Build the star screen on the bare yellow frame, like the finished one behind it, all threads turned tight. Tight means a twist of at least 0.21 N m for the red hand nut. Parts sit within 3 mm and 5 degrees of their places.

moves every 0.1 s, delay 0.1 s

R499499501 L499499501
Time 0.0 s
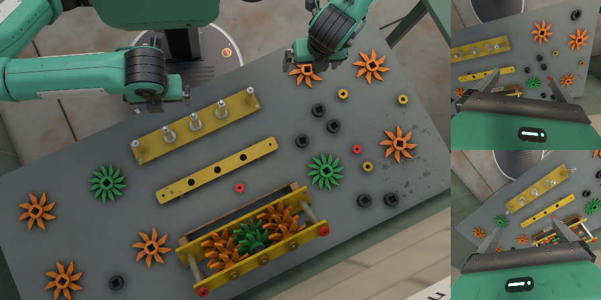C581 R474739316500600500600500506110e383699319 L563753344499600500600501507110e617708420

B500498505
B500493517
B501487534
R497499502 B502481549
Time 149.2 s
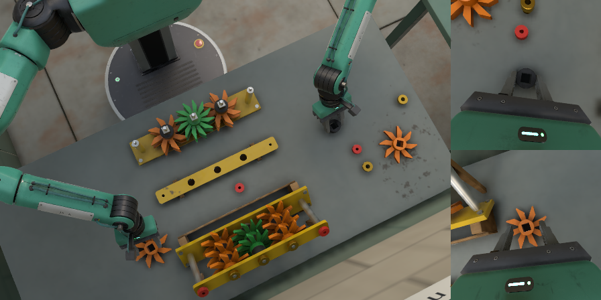C581 R455826230517587453406500466057e363744279 L599832324526586457414500449040e609749430

L468466500500501500500e499488498
L458470500e499488491
L453474500
L451477500501501500500
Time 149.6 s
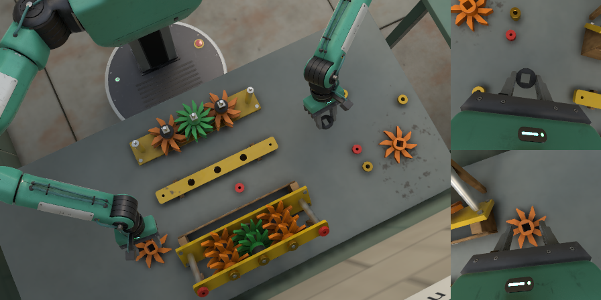C581 R455826230517587453406500466057e363744279 L585818324525586456414500450040e609744427

L450477499
L451478500500501500500
L451478500500502500500e495483470
L451478500e493481466
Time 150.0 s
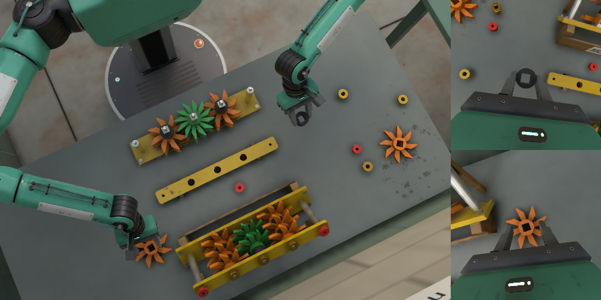C581 R455826230517587453406500466057e363744279 L564808324525586456413500451040e608739415

L451478499500501500500e490480462
L450478499500502500500e487479460
L451477500e483476459
L452477500
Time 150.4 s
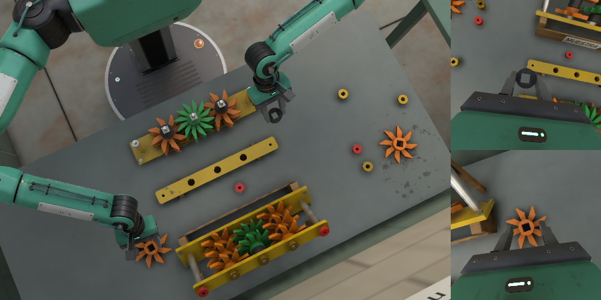C581 R455826230517587453406500466057e363744279 L543798324524586456412501453040e602729398

L451478500500501501500
L450481500500502501500
L450485499500502500500
L448491499e463480452
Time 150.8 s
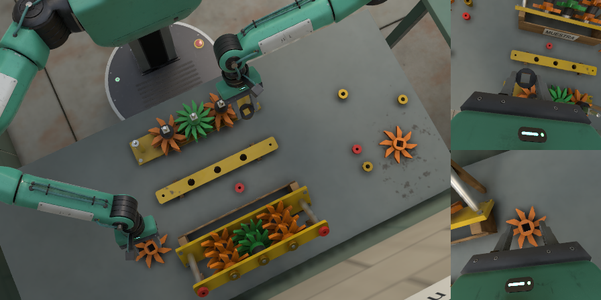C581 R455826230517587453406500466057e363744279 L521789324523586455411500455040e591720379

L447496499500501500500e458483452
L446500500e454487453
L449505500500502501500e454493457
L460513500
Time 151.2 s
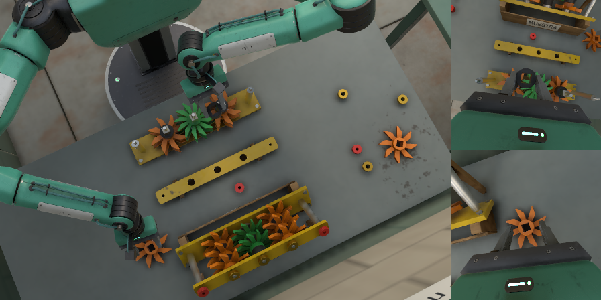C581 R455826230517587453406500466057e363744279 L498787324523586455410501456040e572714359

L475521500
L488521500
L496515500
L500508500
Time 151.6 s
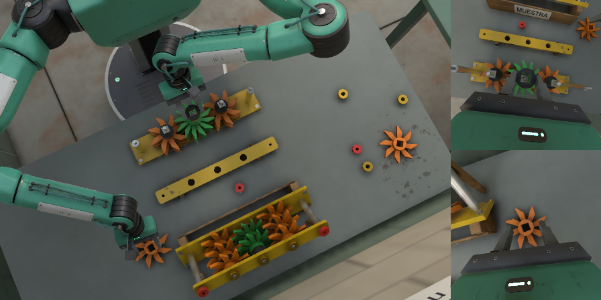C581 R455826230517587453406500466057e363744279 L488795324522586455410500457040e564718351

hold
hold
hold
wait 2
L502500500
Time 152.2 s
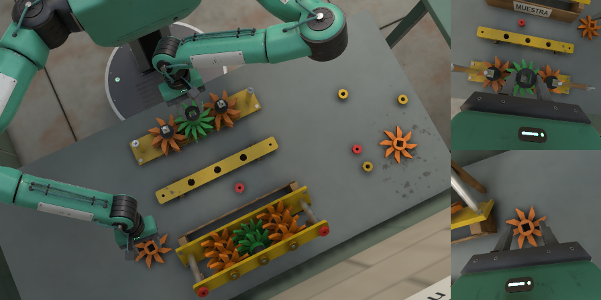C581 R455826230517587453406500466057e363744279 L488796324522587455410500457040e565718351

hold
hold
hold
L501499500
R501503500 L501499501
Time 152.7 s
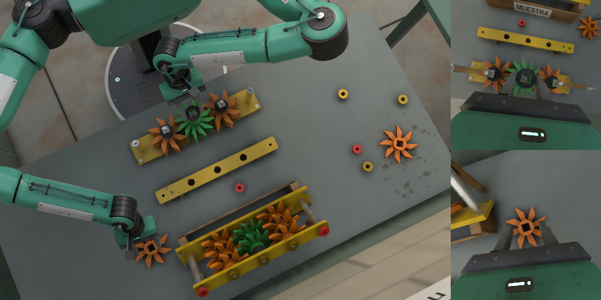C581 R455826230517587453406500466057e363744279 L489796324522586455410500457040e565718351

R502511499 L501506501
R503519499 L501515500
R503520498 L500517499
R502516499 L500514500
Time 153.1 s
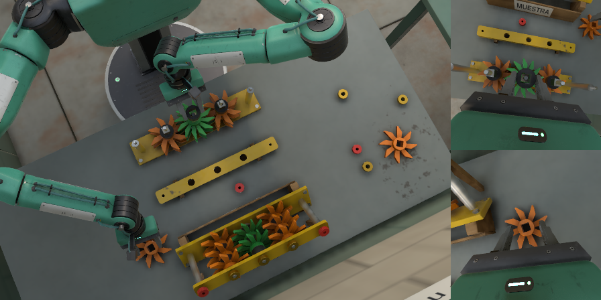C581 R456831229517587453406500466057e365747278 L489799325522586455410500457040e564721349

R500510500 L501511500
R500506500 L501508500
L501505500
hold
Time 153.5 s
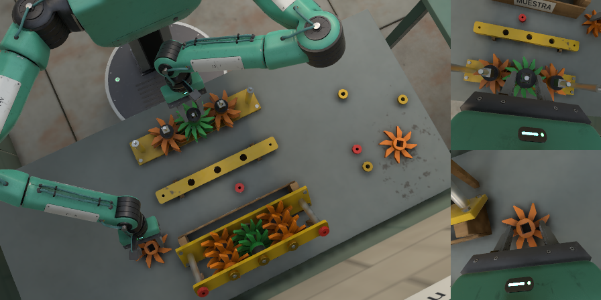C581 R456835229517587453406500466057e366749278 L489803324522586455410500457040e564723348

hold
hold
R501501500500499500460 L500505500
R501501500500498500460 L500510500500500500512
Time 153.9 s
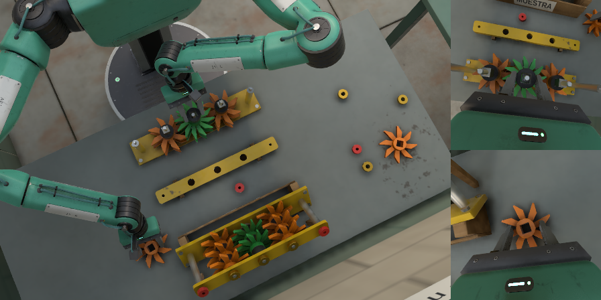C581 R456835229517587453406500465045e365749278 L489804324522586454410500457040e564724348

R501501499500499500460 L501510500
R500501499500501500490 L501502500
R500501500500502500490 L501488500
R500501500500501500490 L502476499
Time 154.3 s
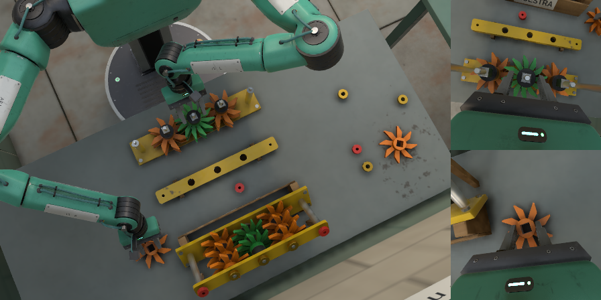C581 R456835229517587453406500466040e365749278 L489804325522586455410500457052e564724348

R501501500 L511466498500499500500
R501499500 L523463497500497500505
R501491500 L538476496501495500500
R501481500 L549492495501493500500
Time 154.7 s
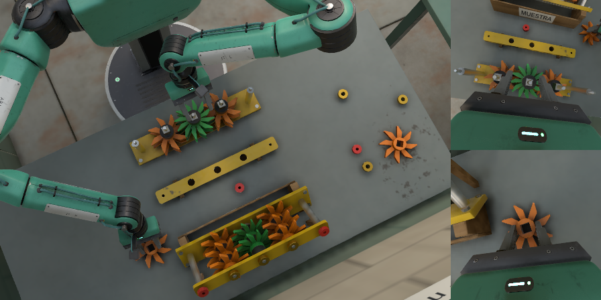C581 R456833229517587453406500466040e365748278 L498791324523587456411500453057e573716359

R501469500 L555502494500492500500
R501461500 L556507494500491500500e536509539
R500457499e494478505 L555510494500490500500
R500458501 L554511494500490499500
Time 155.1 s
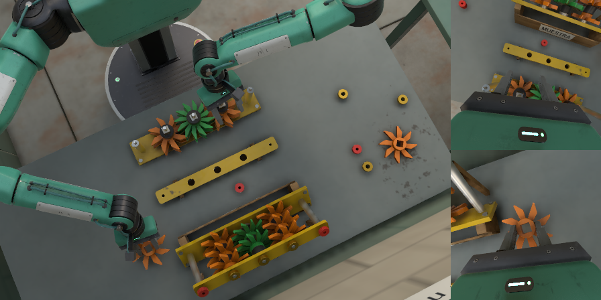C581 R456818229517587453406500466040e362741280 L521793321529587459418500442057e589720376

R501460506 L554512494500489499500
R503464514 L554511494500488500500
R505472525 L554511494500488500500
R506480534500501500500 L554512494500488500500e516512529
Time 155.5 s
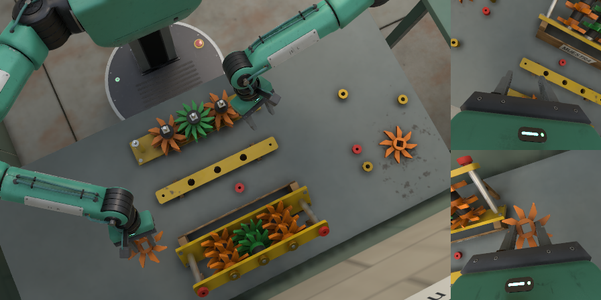C581 R457803236517587453406500466040e359734282 L544797319535587465429500430057e599727390

R506487538 L554512494500487499500e513511525
R506490539500501500500 L554512494499487499500e511509524
R507490539 L553512494500487500500
R507490540501501500500e507487501 L554511494500487500500
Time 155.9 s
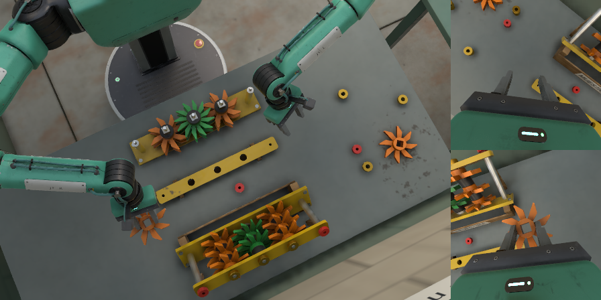C581 R459797252517586452406500467040e359731283 L567802317541587472444500417057e603731401

R507490540501502500500 L554511494500487499500
R507490540 L554512494500487499500
R507490540 L553512495500487500500
R506491539501501501500 L553512494500488500500e503506507
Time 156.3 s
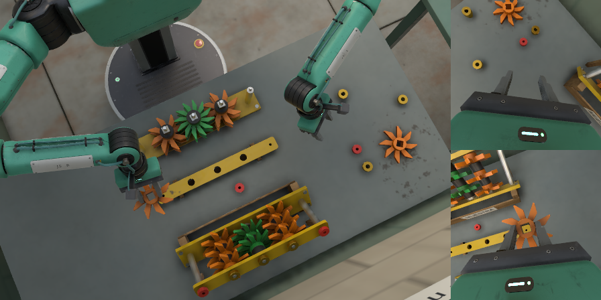C581 R461793268516586452405500469040e362727283 L588807316545587480458501409057e605735405

R506491539 L552512494500488499500e502506503
R507491539500502500500 L552511494500488499500e501506500
R506493540 L553511494499489500500e501507500
R507494541 L553511494499490500500e500506496
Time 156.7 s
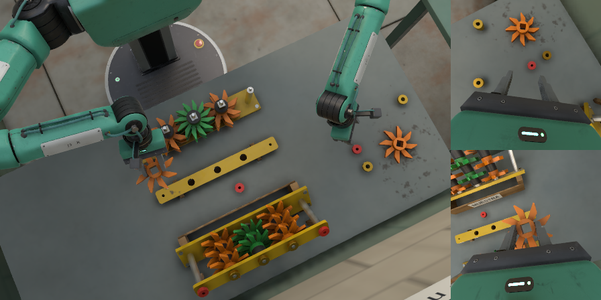C581 R464788287515586452404500471040e372720282 L613812314548587489477500403057e606739407

R507497541501501500500 L553512494500490499500
R507500541 L552511493500491499500
R506504540501501500500 L552512492500492500500
R506507538 L550513493500493500500
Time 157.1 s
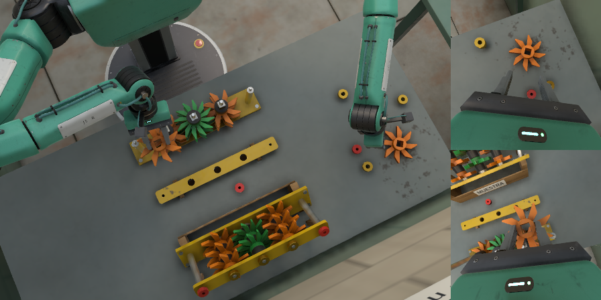C581 R467787305514586452404500472040e385715281 L636817312549587496491500400057e606742403

R504513529e535495500 L540517494500495499500
R503517518 L527519495500497499500
R501516509 L515517496
R499513503 L506513497
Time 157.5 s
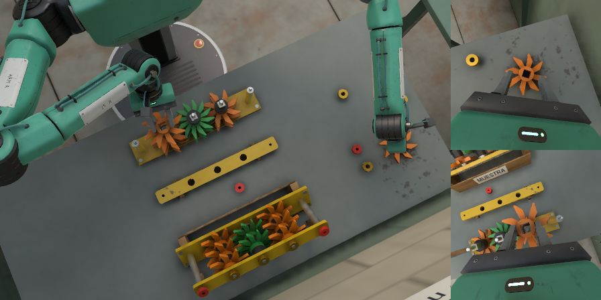C581 R469793314514587452404500473040e397715281 L650824310550587499496501400057e605747397

R499507500500501500500 L501507498
hold
hold
hold
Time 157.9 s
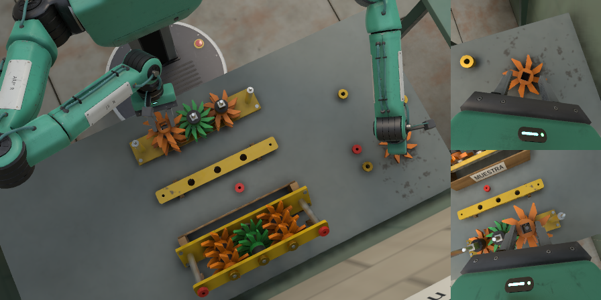C581 R468795315513587452404500473040e399716280 L650826310550587499496501400057e605748397

L499500499500499500500
hold
R498500498
hold
hold
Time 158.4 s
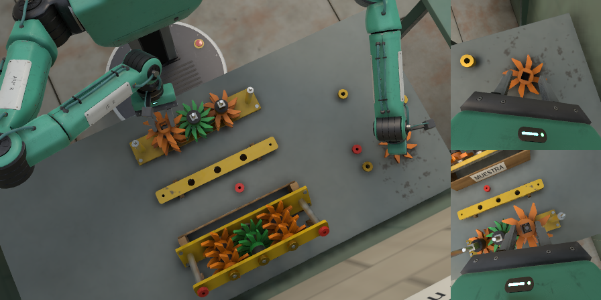C581 R468795314513587452404500474040e398716280 L650826310550587499497500400057e605748397

hold
R500504499500499500500 L502505499e499499497
R500508499500498500500 L505510498
R499514499 L503513497
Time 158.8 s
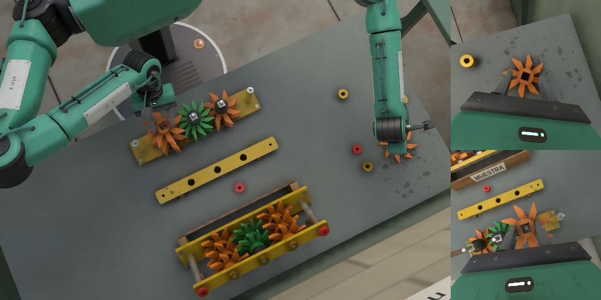C581 R468796314514587452404500473040e398717280 L651827310550587499497500400057e604748395

R499518499 L500513498
R499517499 L499511499
R500514499 L500509499
R499511500 L499507499
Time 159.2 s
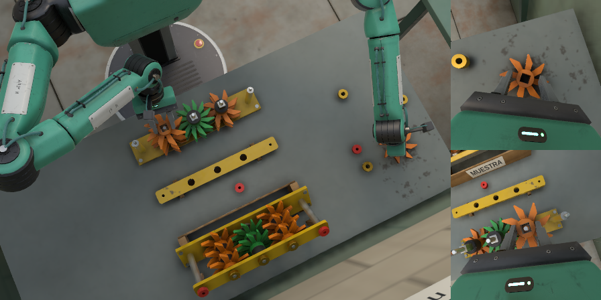C581 R468801314514587452404500472040e400720279 L652832310550587499497500400057e604750394

R499509500 L499504500
hold
R499502499 L500501500
hold
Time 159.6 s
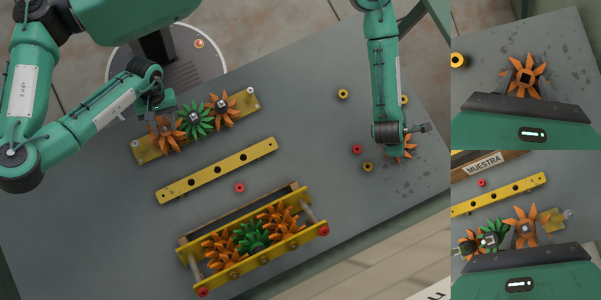C581 R468805315514587452404500472040e402723278 L651834310550587499497500400057e604751394

hold
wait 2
L498499499
hold
hold
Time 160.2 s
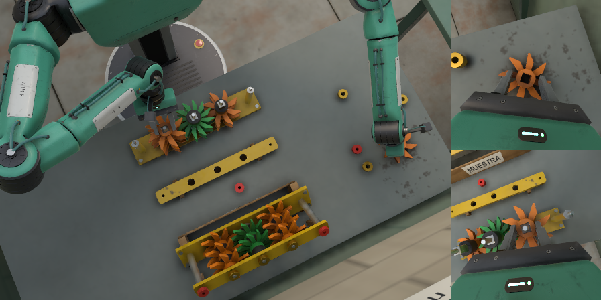C581 R468805315514587452404500472040e402723278 L651834310550587499497500400057e604751394

hold
R499506499 L499501499500499500460
R499511499500500500512 L499500499500498500460
R499509499 L499500499500499500460
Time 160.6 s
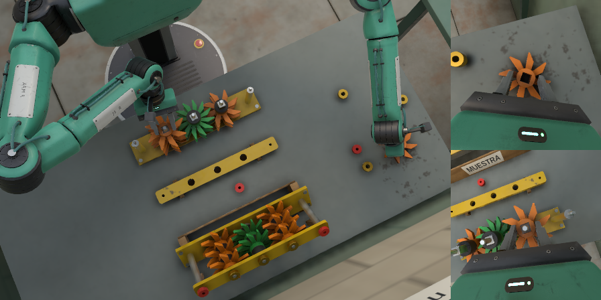C581 R468807315514587452404500472052e402724277 L651834310550587499498500400040e604751394

R500501499 L499498499500502500490
R499488499 L496488500500502500490
R498475498 L491477501500502500490
R494462492 L476470504500503500500e504481515
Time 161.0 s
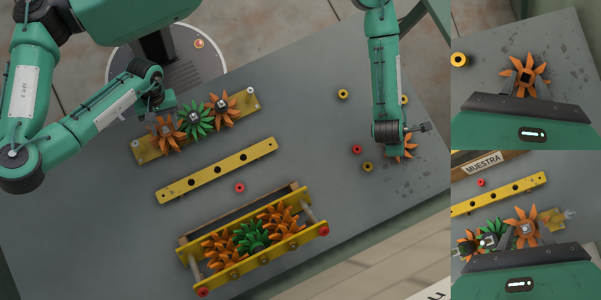C581 R468802314514587452404500472052e400721278 L650829310550587498496500400040e605749396

R487459484500500500505 L461470507500504500500
R477471470500499500500 L452474509500506500500
R469488459500498500500 L448479509500507500500
R466499454500497500500e426516513 L448481508501508500500
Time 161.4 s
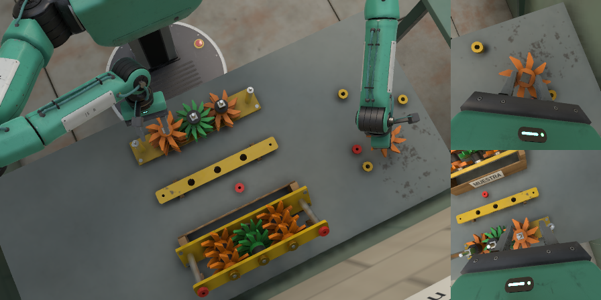C581 R460790303515587452405500470057e376718282 L631818314550586493488500401040e607742405

R464503454500497500500e428519518 L448481508501509500500e501488513
R464504456500497500500 L448482509501510500500e501489512
R463504457499497500500 L447482509500510501500e500490509
R461505458499496500500 L447482508500511501500e499489506
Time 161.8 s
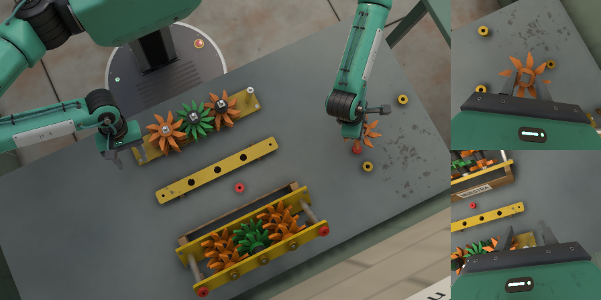C581 R445791284517587453406500466057e346727290 L609809317549586487474500404040e607738410

R459505459499496500500 L448482508501511500500
R457505461500497500500 L448482508501512500500
R457506462500497500500 L448483508501512501500
R456506464500497500500 L448482508500512501500
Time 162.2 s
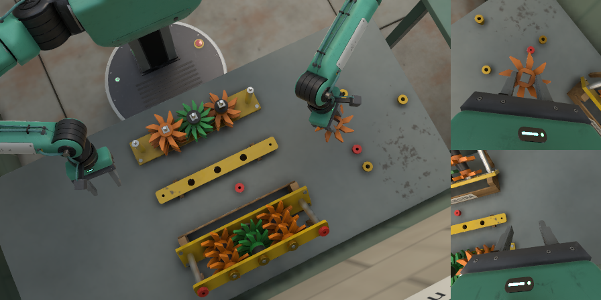C581 R427793268520587454408501461057e325739305 L587801321546586479457500410040e606734411

R457507467499497501500 L448482508500512500500
R465512473499498501500 L448482508501512500500e494486487
R475517480 L448482508501512501500e492482485
R485517488500499500500 L448483508500511501500e491482483
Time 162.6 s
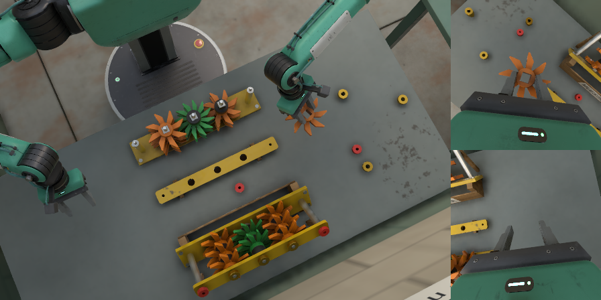C581 R413797257521587455409500458057e316746314 L567794324542586472444501417040e605730408

R493513494 L449484508500511500500e490483479
R498507498 L447488508500511500500e488483474
L446493509501511501500e484483469
L446497509501510501500e481484465
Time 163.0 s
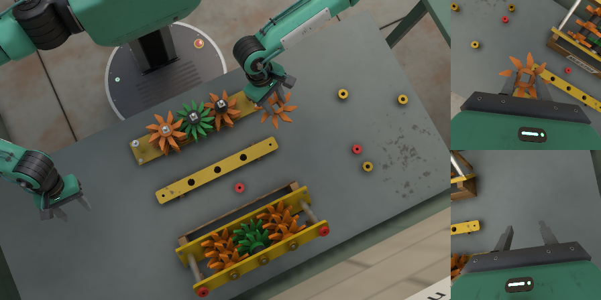C581 R410802255522587455410500457057e314749317 L541787328536586465430500429040e599721396

R501501499 L446500509500510500500e477485460
L446502509500509500500e472486456
L448503509500508500500e468487456
L457509507501506501500e470493460
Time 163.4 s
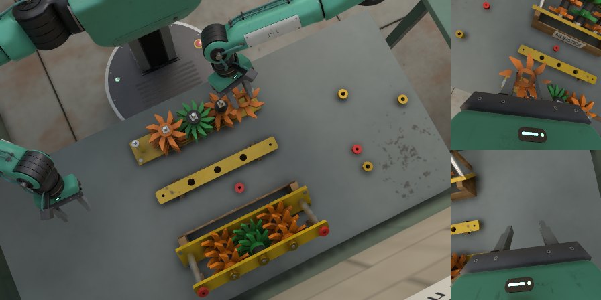C581 R410802255521587455410500457057e314749317 L518787332532586460421501439040e587714378

L469516505501504501500
L484517502500502501500
L493514501
L498508501
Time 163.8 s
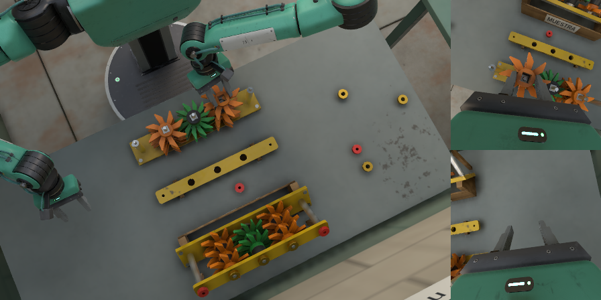C581 R410802255521587455410500457057e314749317 L509792334530586459419500442040e581715368

L500503500
hold
hold
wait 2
R502501499 L503501499
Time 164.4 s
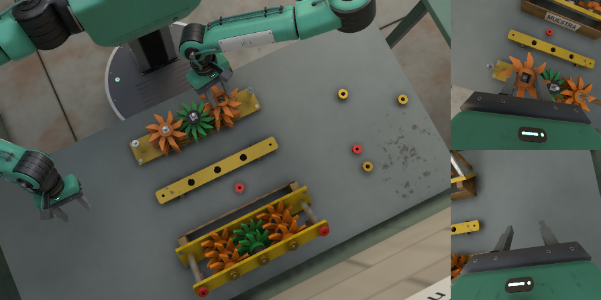C581 R410802255522587455410500457057e314749317 L509794334529587459419500442040e580716366

R503501500
hold
hold
hold
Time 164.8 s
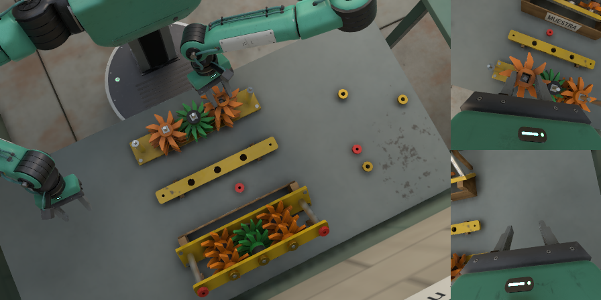C581 R410802255521587455410500457057e314748316 L509794334529587459419500442040e581716367

L501504499
L500509500500499500500
L500514500
L501518500
L501517499
